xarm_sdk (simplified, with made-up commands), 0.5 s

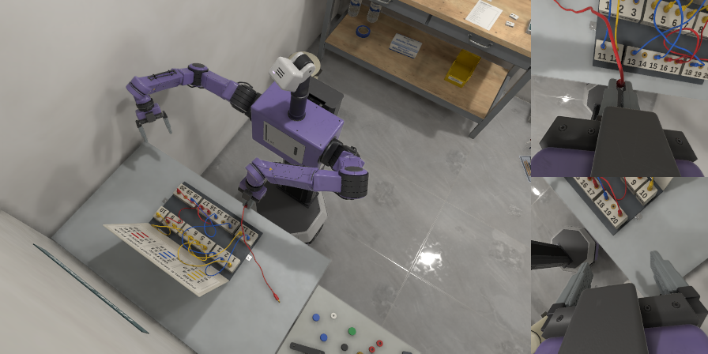R 392 -458 1118, 25 44 -86, 88 -48 1, 94. L 405 27 1085, 29 -3 -96, 4 -100 5, 11. Base. Camera 829 405 2477, -36 -25 -90, -59 81 1
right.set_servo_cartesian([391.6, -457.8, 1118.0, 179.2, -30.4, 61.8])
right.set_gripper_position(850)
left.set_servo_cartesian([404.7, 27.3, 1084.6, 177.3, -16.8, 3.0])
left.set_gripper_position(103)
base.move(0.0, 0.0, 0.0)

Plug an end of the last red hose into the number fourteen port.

right.set_servo_cartesian([391.7, -457.8, 1118.0, 179.2, -30.5, 61.8])
left.set_servo_cartesian([457.4, -61.8, 977.3, 180.1, -34.0, 2.0])
left.set_gripper_position(0)
